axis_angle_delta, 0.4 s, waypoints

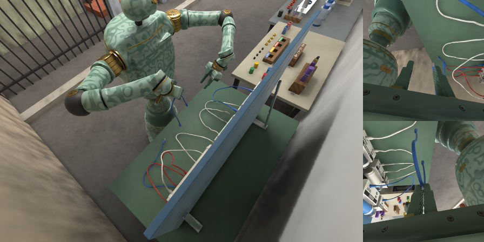R 385 -140 1227, -12 47 -87, -97 -26 0, 5. L 374 112 1076, -30 -52 -80, 87 -50 0, 40. Base. Camera 767 -499 1859, -36 36 -86, 77 64 -6

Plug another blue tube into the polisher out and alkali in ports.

right position: 0.0 0.0 0.0; rotation: 0.97 0.21 0.09 0.1; gripper: 0.0
left position: 0.4 -9.6 -3.7; rotation: -0.52 0.19 0.83 13.8
base: 0.0 0.0 0.0
